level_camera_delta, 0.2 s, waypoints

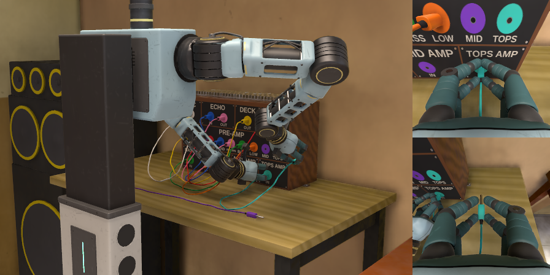R 281 354 1641, 50 57 65, 78 3 -62, 7, tips 19 -11 131, 19 12 131, -19 12 131, -19 -12 131. L 195 449 1817, 65 22 73, 75 0 -66, 0, tips 19 6 131, 19 -6 131, -19 -10 130, -19 9 130. Base. Camera 511, 0 18 98, 100 0 0

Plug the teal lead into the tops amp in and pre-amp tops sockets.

R500500500500500500499i500500500m500472485r500528485 L508498512500500499501t500496498i500507497m500507498r500494498 B500500500
